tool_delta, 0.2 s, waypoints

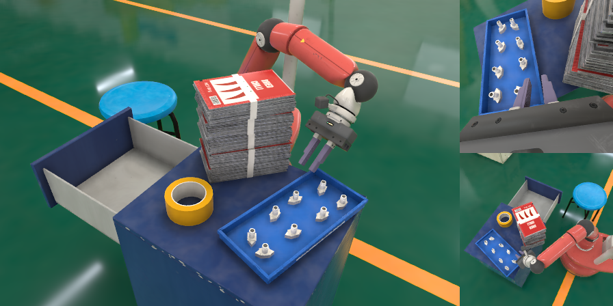R 194 591 703, -54 71 -46, -65 0 76, 22. Camera 652, 0 62 78, 100 0 0

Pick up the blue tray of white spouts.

R485500533500499500500
